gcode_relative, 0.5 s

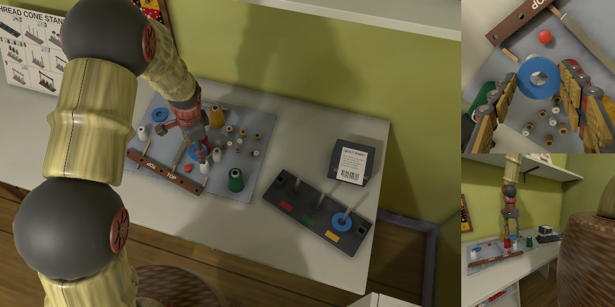R 555 -124 960, 1 0 -100, 95 31 1, 55. Base. Camera -16 -197 1931, 49 -2 -87, -13 -99 -4

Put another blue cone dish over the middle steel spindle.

G91 G1 X-59.1 Y-101.3 Z18.4 A0.0 B0.2 C-0.8 S45.6
